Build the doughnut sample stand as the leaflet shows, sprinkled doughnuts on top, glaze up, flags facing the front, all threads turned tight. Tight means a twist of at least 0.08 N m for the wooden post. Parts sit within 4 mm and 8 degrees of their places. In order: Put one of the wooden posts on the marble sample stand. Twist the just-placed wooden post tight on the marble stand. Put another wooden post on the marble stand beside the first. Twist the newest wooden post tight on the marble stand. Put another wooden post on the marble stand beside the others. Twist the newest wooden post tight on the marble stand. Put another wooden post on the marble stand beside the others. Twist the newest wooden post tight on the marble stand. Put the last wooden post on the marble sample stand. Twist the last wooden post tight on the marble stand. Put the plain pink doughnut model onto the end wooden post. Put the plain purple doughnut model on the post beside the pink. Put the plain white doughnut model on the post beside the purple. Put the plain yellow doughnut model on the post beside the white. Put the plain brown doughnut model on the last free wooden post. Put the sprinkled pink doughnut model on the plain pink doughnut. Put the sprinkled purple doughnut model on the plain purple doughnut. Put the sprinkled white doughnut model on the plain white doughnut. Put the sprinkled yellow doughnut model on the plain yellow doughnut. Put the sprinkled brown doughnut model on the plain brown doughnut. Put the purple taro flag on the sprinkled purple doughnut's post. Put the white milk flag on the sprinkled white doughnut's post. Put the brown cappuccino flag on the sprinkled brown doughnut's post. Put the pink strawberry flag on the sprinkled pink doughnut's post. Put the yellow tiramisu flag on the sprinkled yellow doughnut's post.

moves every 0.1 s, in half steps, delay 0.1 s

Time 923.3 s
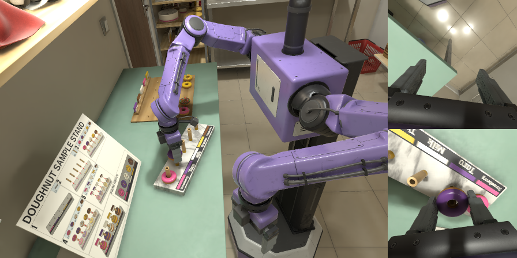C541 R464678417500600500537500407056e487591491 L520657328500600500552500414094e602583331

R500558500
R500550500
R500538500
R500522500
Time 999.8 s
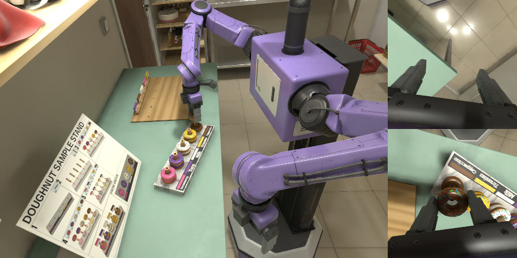C541 R482673467500600500537500407056e495593547 L520657328500600500552500414094e602583330

R500534502
R500540500
R502544500
R502542500
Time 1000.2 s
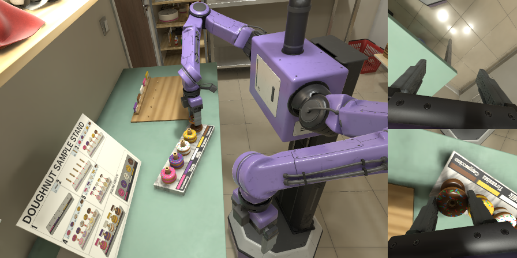C541 R482679467500600500537500407056e494595546 L520657328500600500552500414094e602583330

R500532500e491520496
R500520500
hold
hold
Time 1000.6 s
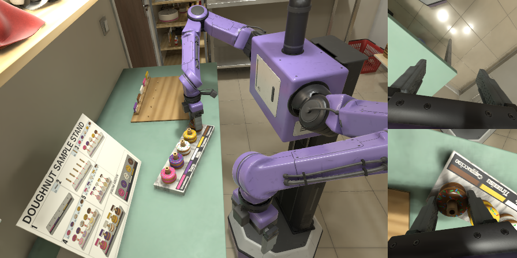C541 R482685467500600500537500407056e492598545 L520657328500600500552500414094e602583330

hold
R500500500500500500510
hold
hold
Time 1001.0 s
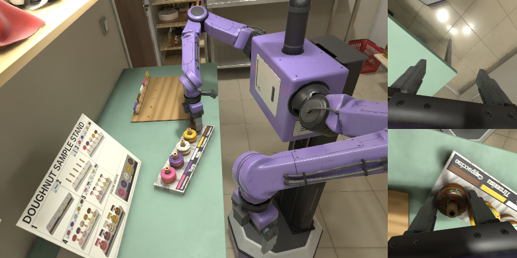C541 R482685467500600500537500407066e492598545 L520657328500600500552500414094e601583330

hold
R500476500
R498448500
R487412507
R473396516500502500500e533464527
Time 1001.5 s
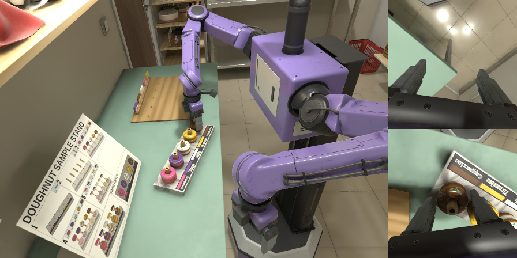C541 R482682467500600500537500407066e493597545 L520657328500600500552500414094e601583330

R438418534500508500500e530482534
R405454552500516500500e522506536
R380490568502520498500e513520530
R369508575502522498500e505526521
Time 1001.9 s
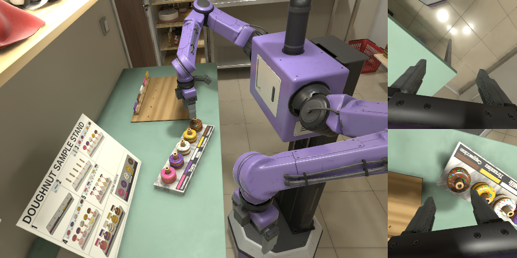C541 R475669471499600499534500406066e497593550 L520657328500600500552500414094e601583330

R367514575502520500500e499526513
R367514575500520502497e495524505
R367516575500520502497e489522496
R366516577500522502500e483522487
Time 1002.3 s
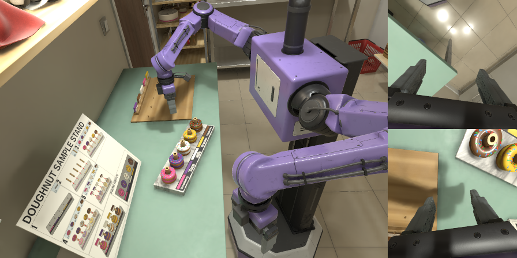C541 R455670483501600500523500403063e498597553 L520657328500600500552500414094e602583330

R366516577500522502500e477522479
R366516577500522502500e473522471
R365516575500520502500e466524460
R367516575500520502500e460528450
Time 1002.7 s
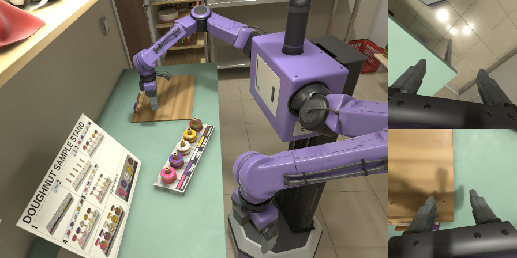C541 R434673496501600499512499401063e495600550 L520657328500600500552500414094e602583331

R373518572502520502500e457530438
R384522565502520502500e458540434
R413530548500514502500e467538444
R443538529
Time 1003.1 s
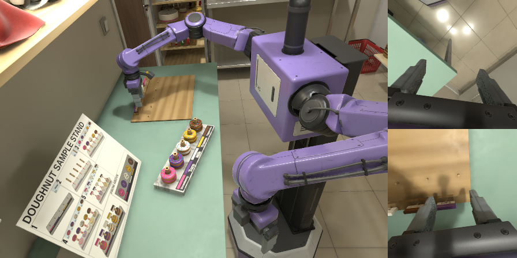C541 R414675507501600500501500400063e488605542 L520657328500600500552500414094e602583330

R472532514
hold
hold
hold
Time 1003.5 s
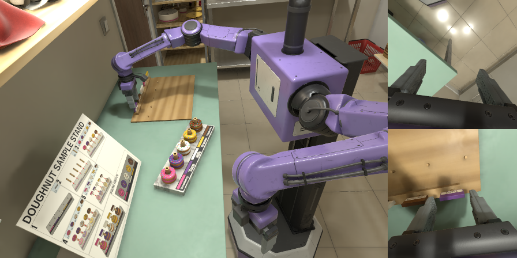C541 R407680511501600499497499400063e485610536 L520657328500600500552500414094e602583330

hold
R498500500
hold
R500508500
R500522500500498500500
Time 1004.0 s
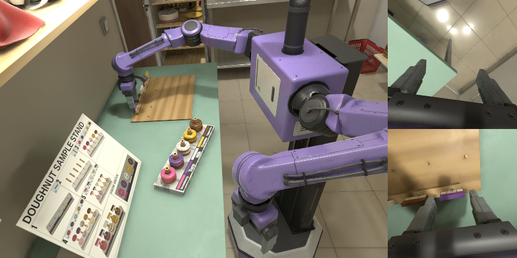C541 R407681512500600500497500400063e485610536 L520657328500600500552500414094e601583330

R500534500
R500540500
R500534500
R500522500
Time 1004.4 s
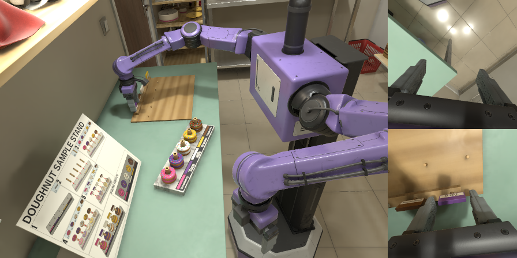C541 R407685511500600500498500400063e485612536 L520657328500600500552500414094e601583330

hold
hold
R500500500500498502481
hold
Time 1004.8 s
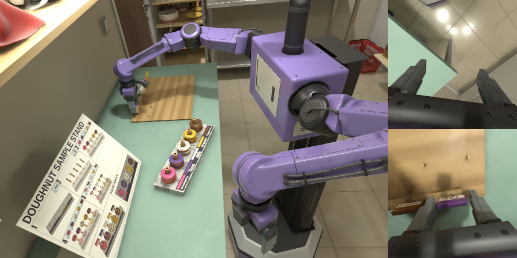C541 R407687511500600500498500400063e484613535 L520657328500600500552500414094e601583330

hold
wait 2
R500500502502500500492
hold
hold
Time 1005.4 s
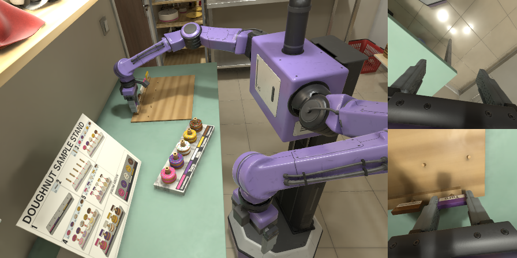C541 R407687511500600500499500400049e485612536 L520657328500600500552500414094e601583330

R500500500
hold
R500496500
R500476500
R502450498
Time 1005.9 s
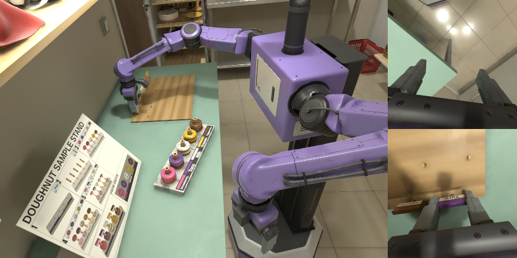C541 R407687511500600501499501400049e485612535 L520657328500600500552500414094e601583330

R508414488e509464512
R520392469498502498500
R539400438498506498500
R558424411500510498500
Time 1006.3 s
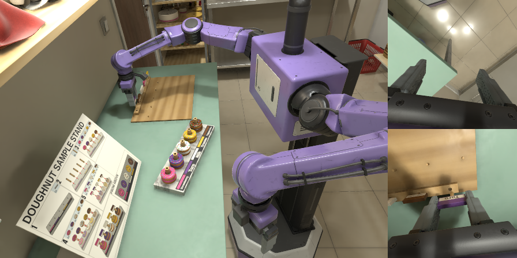C541 R408675509500600500498500400049e486608537 L520657328500600500552500414094e601583330

R571454390500512498500e510454498
R577474378500514498500e506462488
R580486373500514498500e502470481
R582490371500514498500e497470470
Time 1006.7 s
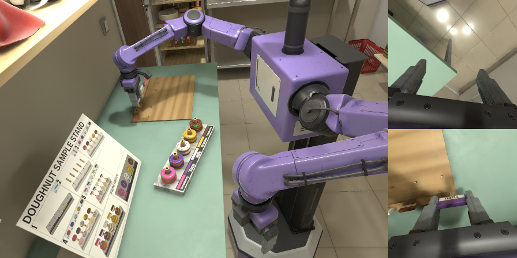C541 R418667492500600500492500400049e488600538 L520657328500600500552500414094e601583330

R582492371500514500500e496470462
R582492371500514500500e495468452
R582492371500512500500e496468446
R582492371498512498500e494470438
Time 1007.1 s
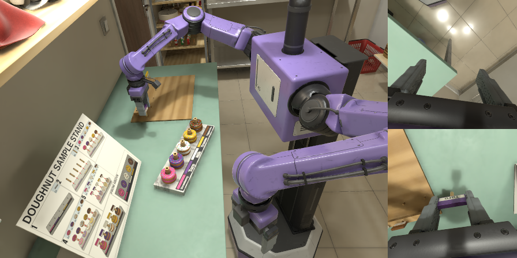C541 R430665472500600501484501401049e487595532 L520657328500600500552500414094e601583330

R582492371498512498500e495472431
R582492373498514498500e497474425
R582494373500512500500e500476418
R580492373500512500500e503478411
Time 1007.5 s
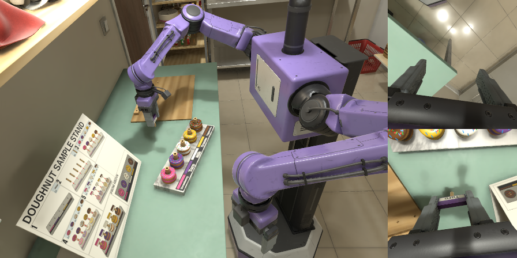C541 R443664451500600500477500403049e486590522 L520657328500600500552500414094e601583330

R580492371500512500500e506482406
R580492373500514500500e511484403
R577494378498514500500e513488405
R571500388498512500500e517492410
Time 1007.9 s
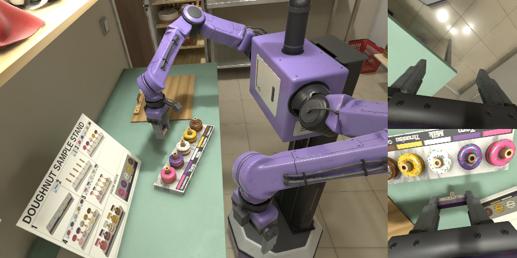C541 R455663431500600501470501405049e487587507 L520657328500600500552500414094e601583330

R555514416e511502430
R535528445e505512452
R517526474
R506518490
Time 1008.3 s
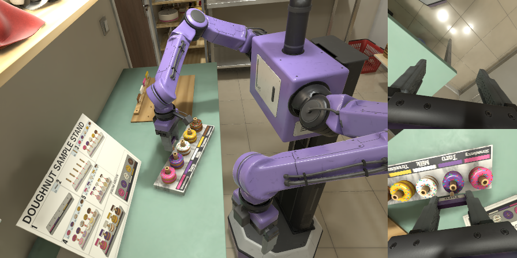C541 R463665417500600500466500406049e489586494 L520657328500600500552500414094e601583330

hold
hold
hold
R502508502500502500500
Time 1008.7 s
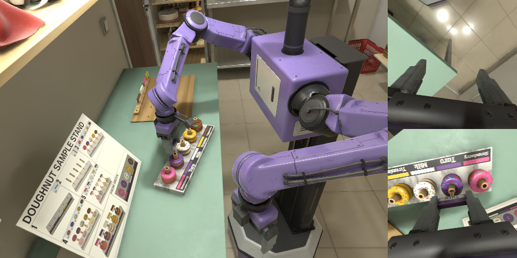C541 R464667417500600500466500406049e488587493 L520657328500600500552500414094e602583330

R500516502
R501522504
R500524502
R502524502
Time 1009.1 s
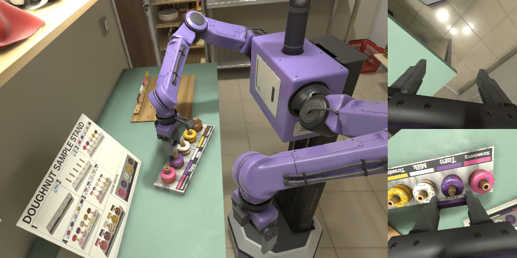C541 R464669417500600500465500406049e488588493 L520657328500600500552500414094e602583330

R502526502
hold
R500512502
hold
